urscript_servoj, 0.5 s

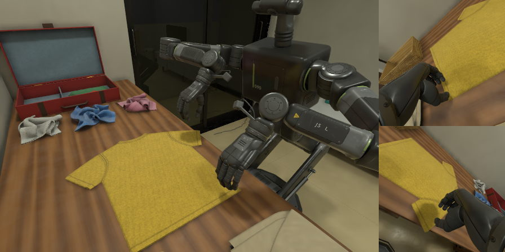R joints 109 37 -91 135 -120 94 -82, 418 -87 91, 0 0 -100, 100 -1 0, 30, tips 15 25 124, 21 70 125, 4 69 125, -12 70 122, -28 72 109. L joints 76 58 -63 126 50 -85 63, 490 216 52, 0 0 -100, -100 0 0, 30, tips 15 -25 124, 21 -69 125, 4 -69 125, -12 -70 122, -28 -72 109. Torso joints 168. Base. Camera 823 513 471, -47 -72 -51, -84 55 0
servoj([1.8963, 0.6431, -1.5925, 2.3575, -2.0866, 1.6355, -1.4310]) # right
rq_move(176) # right
set_thumb([0.015, 0.025, 0.124]) # right
set_index([0.021, 0.070, 0.125]) # right
set_middle([0.004, 0.069, 0.125]) # right
set_ring([-0.012, 0.070, 0.122]) # right
set_little([-0.028, 0.072, 0.109]) # right
servoj([1.3324, 1.0036, -1.1044, 2.2019, 0.8709, -1.4894, 1.0938]) # left
rq_move(176) # left
set_thumb([0.015, -0.025, 0.124]) # left
set_index([0.021, -0.069, 0.125]) # left
set_middle([0.004, -0.069, 0.125]) # left
set_ring([-0.012, -0.070, 0.122]) # left
set_little([-0.028, -0.072, 0.109]) # left
set_torso([0.168])
set_base([0.000, 0.000, 0.0000])

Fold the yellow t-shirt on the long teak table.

servoj([1.7806, 0.6283, -1.6985, 2.3580, -2.2760, 1.5883, -1.3838]) # right
set_thumb([0.015, 0.024, 0.124]) # right
servoj([1.3164, 1.0059, -1.1421, 2.1967, 0.8345, -1.4544, 1.1107]) # left
set_thumb([0.015, -0.024, 0.124]) # left
set_middle([0.004, -0.068, 0.125]) # left
set_little([-0.027, -0.072, 0.109]) # left
set_torso([0.169])
set_base([0.000, 0.000, -0.0001])
